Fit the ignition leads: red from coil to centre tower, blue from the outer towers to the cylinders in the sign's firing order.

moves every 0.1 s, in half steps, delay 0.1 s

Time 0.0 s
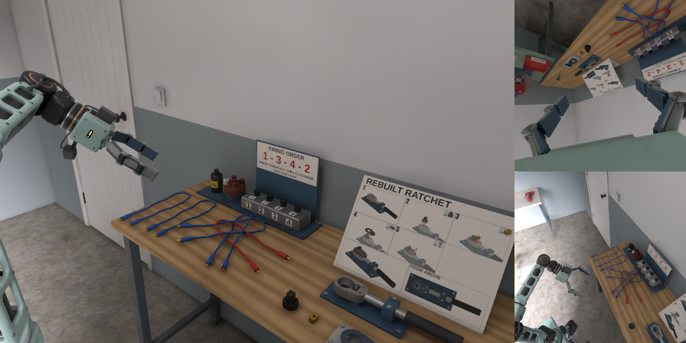C523 R443582445577562516474508596138e404555350

hold
R500496500
R500490500e500490500
R500480500e500478500
R500470500e500468500
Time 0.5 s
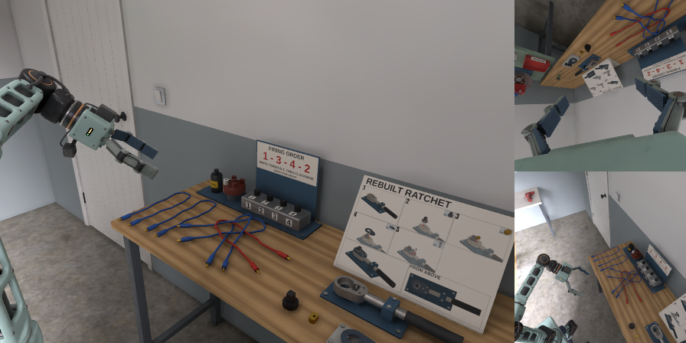C523 R443580445577562516474508596138e404554350

R500460500e500462500
R500452500e500458500
R500450500e499458502
R500454500e500458500
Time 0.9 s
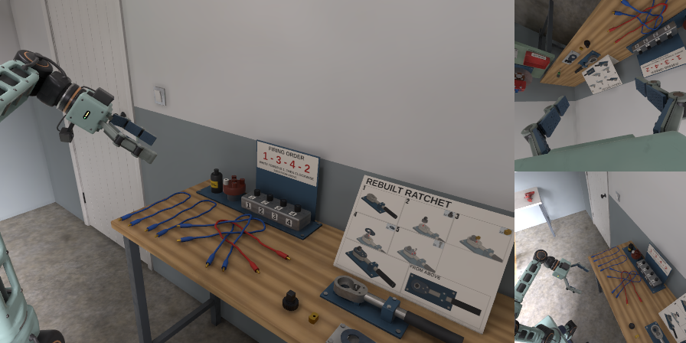C523 R443571445577562516474508596138e404546350

R500460500e500458500
R500462500e500460500
R500458500e500460500
R500462500e500462500
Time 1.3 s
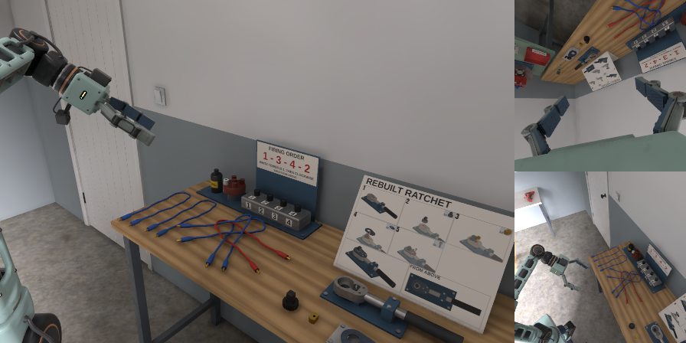C523 R443561445577562516474508596138e404537350

R500460500e500460500
R500458500e500460500
R500460500e500460500
R500464500e500460500
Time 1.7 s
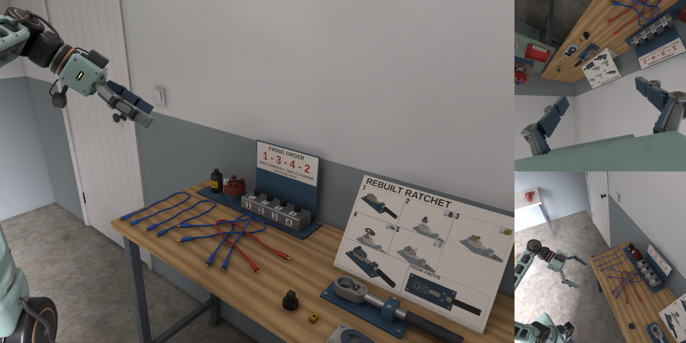C523 R443552445577562516474508596138e404528350

R500464500e500460500
R500460500e500460500
R500460500e500460500
R500458500e500460500
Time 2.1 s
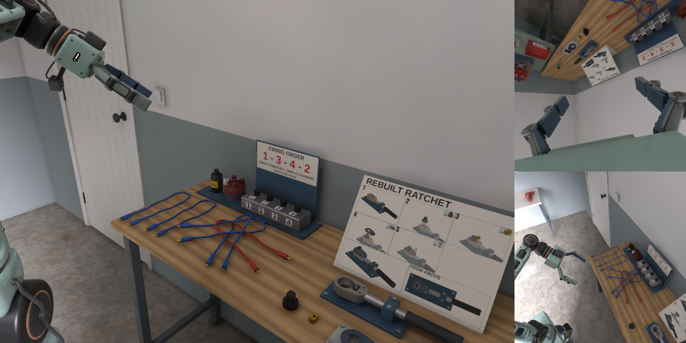C523 R443544445577562516474508596138e404519350

R500460500e500460500
R500460500e500460500
R500462500e500460500
R500462500e500460500
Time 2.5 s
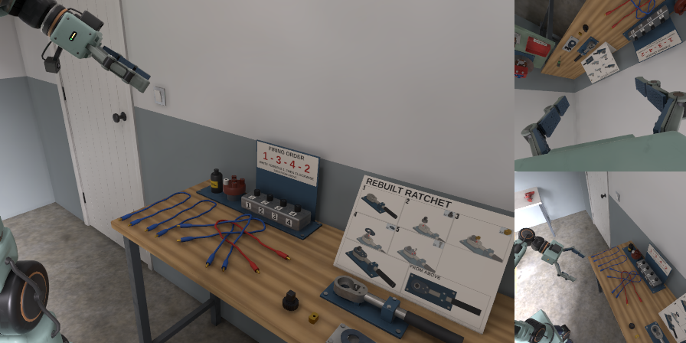C523 R443535445577562516474508596138e404510350

R500464500e500460500
R500474500e501460498
R500484500e501474498
hold
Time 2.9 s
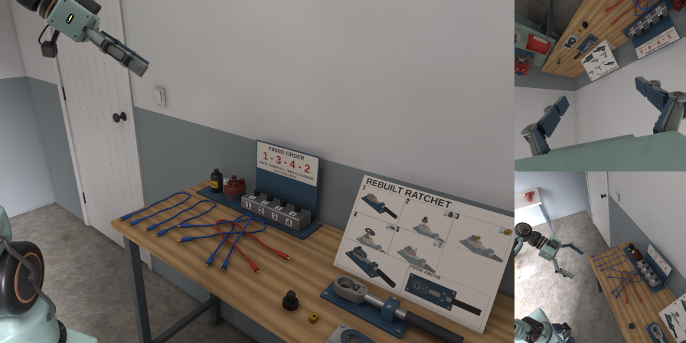C523 R443528445577562516474508596138e404501350

hold
hold
hold
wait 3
Re512500503
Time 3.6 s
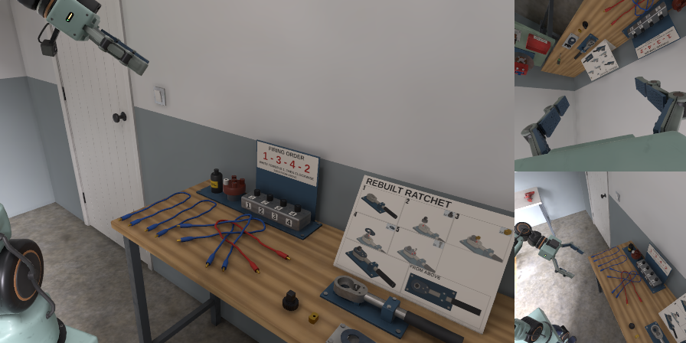C523 R443528445577562516474508596138e404500350

hold
hold
hold
hold
hold
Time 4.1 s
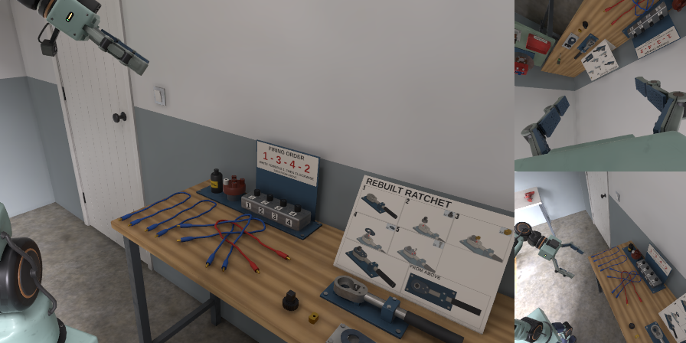C523 R443528445577562516474508596138e405500350

B501500499
B507503496
B517507490
B527511483
B537514477
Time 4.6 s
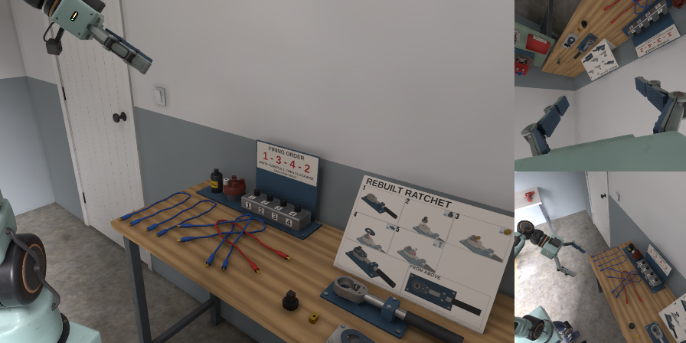C523 R445527449577562514476507597138e405500353

B545517472
B551519468
B556521465
B559522463
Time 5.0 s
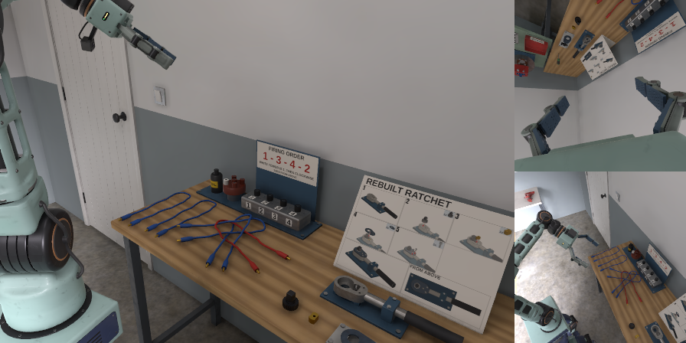C523 R454527467578562507485508599138e405500373

B561523462
B561523462
B558521464
B553519467
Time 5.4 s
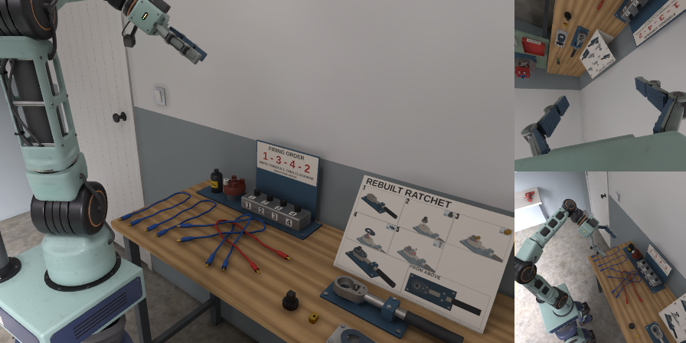C523 R467528490579562498497508600138e409500402

B548518470
B541516474
B533513479
R499498497 B522509486
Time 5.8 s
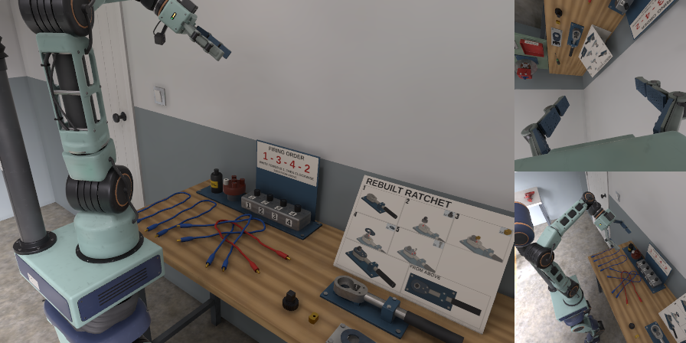C523 R480528505578562491506508600138e414500424

B512505492
hold
hold
hold
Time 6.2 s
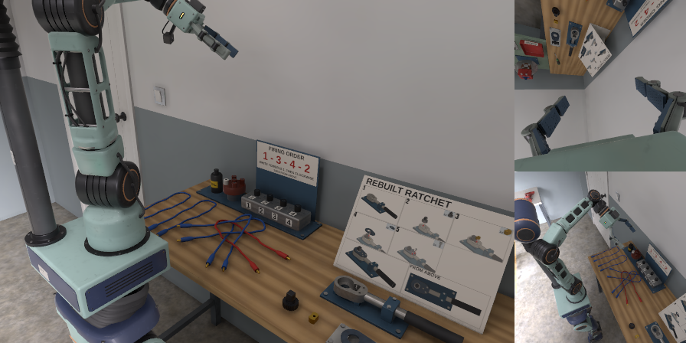C523 R483527508578562489508508599138e416500431

hold
hold
hold
hold
R504512500499504502500
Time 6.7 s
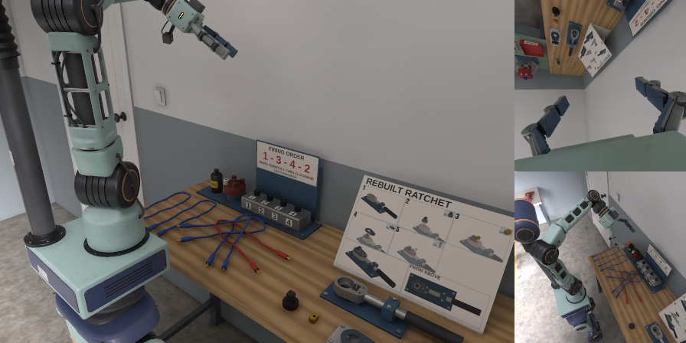C523 R483527508578562489508508599138e416500430

R508530502498510504500
R515554505497518507500
R521576508495526511500
R524594509494534513500
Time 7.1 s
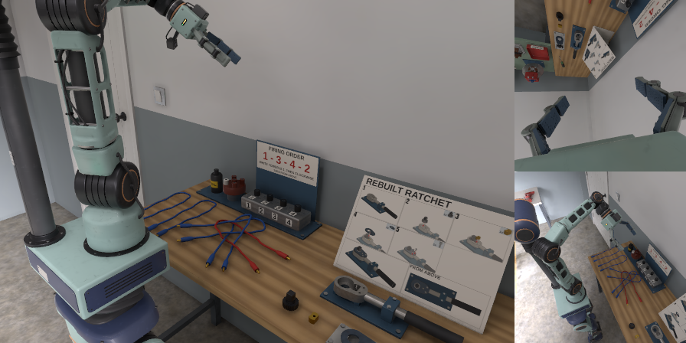C523 R484534508575564483515509598138e416500435

R525606512495538515500
R520612514496540514500
R515616516498542510495
R510614516500540509500
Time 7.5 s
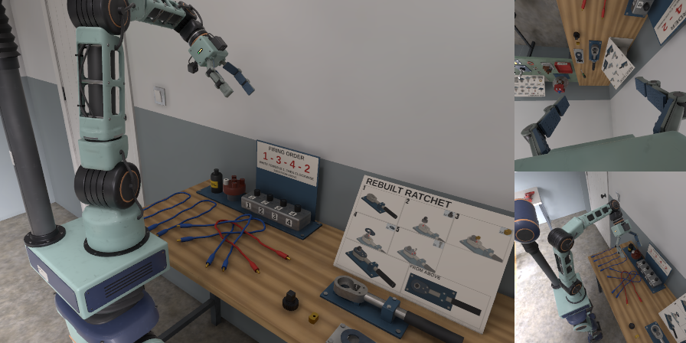C523 R489557511560570460541516590138e422502455

R505614513501542507484
R498612508502542505500
R492616503501544503474
R486614496501544498500
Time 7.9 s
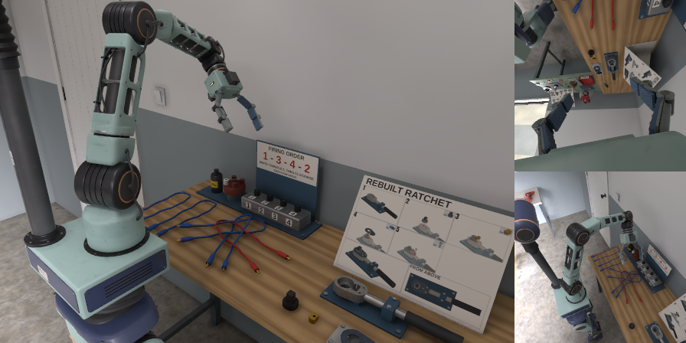C523 R490582514540572443567519572119e429509476

R482612487500546496469
R476610476498546495500
R473606468498544495472
R474604461495544491500
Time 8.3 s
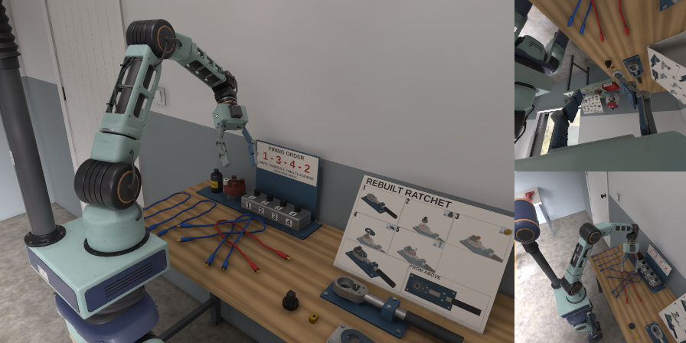C523 R487607511520570432588517544083e436518490

R477602456494542489475e517542543
R479604455495540487500
R482602458493538486500
R491602463495534487500
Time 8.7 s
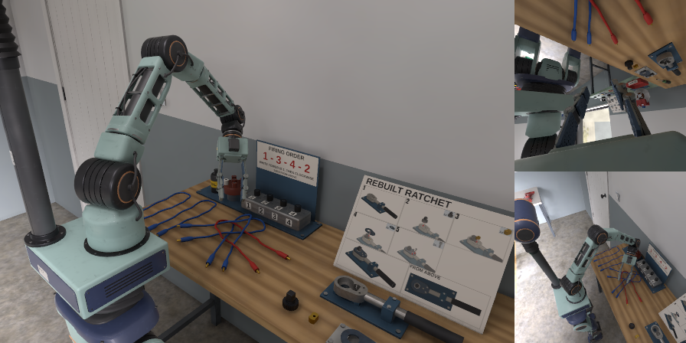C523 R481630502502566425599510512052e441528500

R497598470497526488500
R498584477498518490500
R501568485501510494497
R502546492
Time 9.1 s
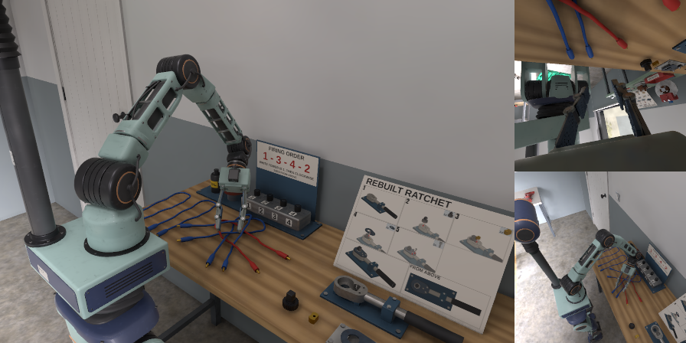C523 R480651495492562422600501491052e447541508

R500528496502502501500
hold
R500502500
hold
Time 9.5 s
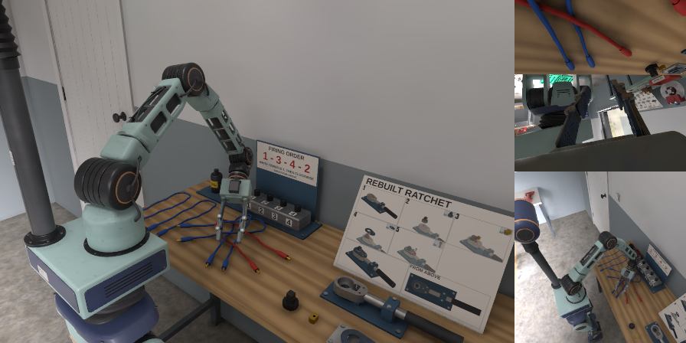C523 R480659494491563423599500488049e449545510

hold
R499508497500500500497
R498520495500500500490
R494536493
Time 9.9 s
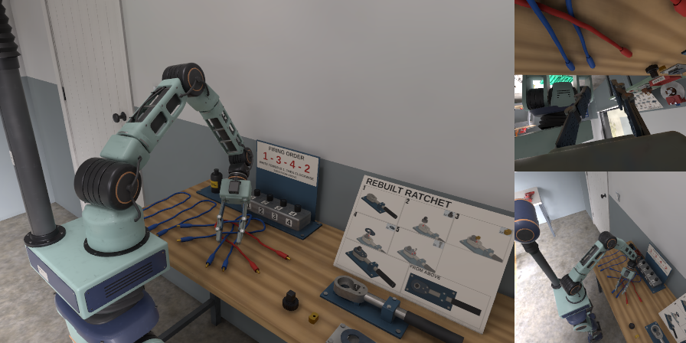C523 R480660493491563423599500488046e449545510

R493548492503500499493
R493550492
R494546493
R497538496
